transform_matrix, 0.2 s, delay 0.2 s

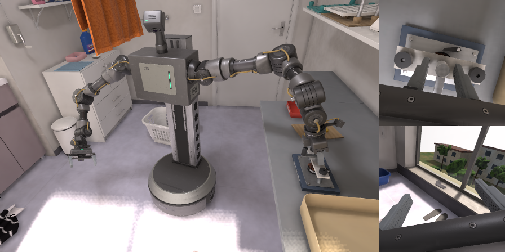R 538 -302 707, 60 80 -7, 74 -53 41, 110. L 309 814 909, -8 32 -95, 97 23 0, 42. Base. Camera 1077 644 1514, -74 -37 -56, -41 91 -7
right matrix: -0.292 0.744 0.601 0.538 0.300 -0.525 0.797 -0.302 0.908 0.413 -0.070 0.707; gripper: 0.110
left matrix: -0.221 0.972 -0.080 0.309 0.919 0.235 0.316 0.814 0.326 -0.004 -0.945 0.909; gripper: 0.042
base: 0.000 0.000 0.000

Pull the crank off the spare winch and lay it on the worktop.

right matrix: -0.293 0.744 0.601 0.538 0.300 -0.525 0.797 -0.303 0.908 0.413 -0.069 0.707
left matrix: -0.221 0.972 -0.079 0.309 0.920 0.234 0.315 0.813 0.325 -0.003 -0.946 0.906
